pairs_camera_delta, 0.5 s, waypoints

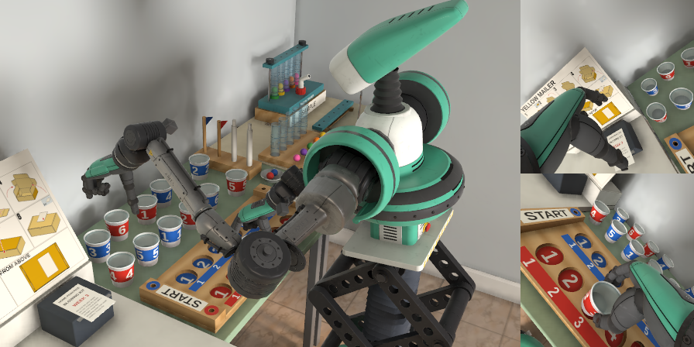R -26 185 1573, -5 89 46, -98 -12 13, 47, tips 15 13 124, 24 75 125, 6 75 125, -10 43 56, -22 42 51. L -315 57 1296, -7 86 51, 87 30 -39, 96, tips 15 12 123, 23 -106 124, 6 -106 125, -10 -40 67, -22 -39 61. Base. Camera 998, 2 -87 -49

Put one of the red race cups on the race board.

R: position x=+1 y=-27 z=-9 grip=+37 thumb thumb_x=+0 thumb_y=-17 thumb_z=+0 index index_x=+0 index_y=+21 index_z=+1 middle middle_x=+0 middle_y=+20 middle_z=+1 ring ring_x=+0 ring_y=-2 ring_z=+6 little little_x=+0 little_y=-2 little_z=+6 | L: position x=+3 y=+2 z=+38 grip=-16 thumb thumb_x=+0 thumb_y=-13 thumb_z=+2 index index_x=+1 index_y=+11 index_z=+1 middle middle_x=+0 middle_y=+11 middle_z=+0 ring ring_x=+0 ring_y=+0 ring_z=-2 little little_x=+0 little_y=-1 little_z=-1 | base forward=+0 left=+0 turn_left=+0.0
